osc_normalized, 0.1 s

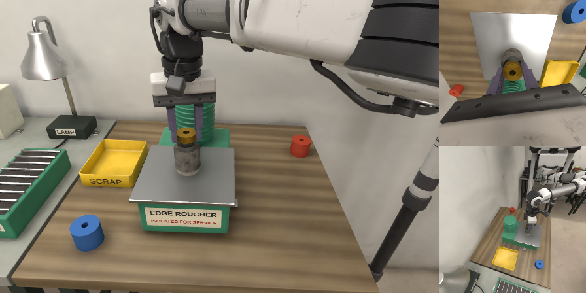R 705 -81 188, 0 0 -100, 97 23 0, 36. Base. Camera 636 405 480, 0 -84 -55, -100 -1 2

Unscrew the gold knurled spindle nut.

[0.000, 0.000, 0.000, 0.000, 0.000, 0.000, 0.12, 0.000, 0.000, 0.000]
